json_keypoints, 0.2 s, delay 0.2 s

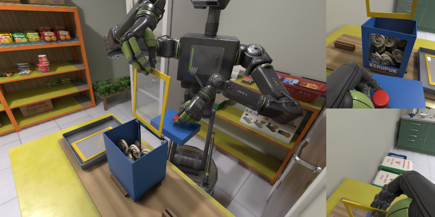R 596 -124 1235, 31 46 -83, 87 -49 6, 0, tips 15 38 124, 24 51 125, 7 51 125, -10 43 56, -22 42 51. L 405 -71 970, 3 -64 -77, -100 -6 1, 9, tips 15 -32 124, 15 -66 125, 7 -45 63, -10 -43 56, -22 -42 51. Base. Camera 972 16 1360, -83 -21 -51, -28 96 5
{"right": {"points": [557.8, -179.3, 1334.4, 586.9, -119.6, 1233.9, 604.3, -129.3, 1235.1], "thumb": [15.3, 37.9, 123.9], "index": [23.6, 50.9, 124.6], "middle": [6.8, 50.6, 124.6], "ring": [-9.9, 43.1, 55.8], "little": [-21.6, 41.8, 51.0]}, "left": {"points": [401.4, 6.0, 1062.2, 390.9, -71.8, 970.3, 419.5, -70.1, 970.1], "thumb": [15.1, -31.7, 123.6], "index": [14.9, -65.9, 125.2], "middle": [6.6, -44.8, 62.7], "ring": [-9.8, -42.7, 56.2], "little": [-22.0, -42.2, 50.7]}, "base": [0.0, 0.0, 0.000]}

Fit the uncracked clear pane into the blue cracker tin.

{"right": {"points": [545.7, -193.6, 1326.0, 573.6, -133.8, 1225.3, 591.1, -143.5, 1226.4], "thumb": [16.3, 54.4, 117.6], "index": [21.5, 43.4, 121.4], "middle": [5.5, 42.0, 119.6], "ring": [-10.3, 42.7, 55.8], "little": [-21.1, 41.4, 51.3]}, "left": {"points": [401.5, 6.0, 1062.2, 395.5, -71.5, 970.3, 415.5, -70.4, 970.2], "thumb": [17.0, -47.6, 118.7], "index": [17.0, -51.0, 121.0], "middle": [6.6, -44.8, 63.1], "ring": [-10.0, -42.6, 56.3], "little": [-21.7, -42.2, 50.6]}, "base": [-0.1, 0.0, 0.000]}
